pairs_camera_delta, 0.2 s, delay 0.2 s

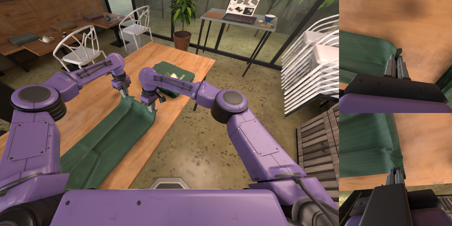R -102 -22 651, -5 65 76, 53 -63 57, 6. L -278 -113 714, -5 65 76, 53 -63 57, 8. Base. Head 0 54. Camera 590, 0 -58 -81

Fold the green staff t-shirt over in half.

R: position x=-8 y=-2 z=-25 rotation rx=-2.3 ry=-0.9 rz=+0.6 grip=-1 | L: position x=-8 y=-1 z=-25 rotation rx=-1.9 ry=-0.9 rz=+0.6 grip=-2 | base forward=+0 left=+0 turn_left=+0.0
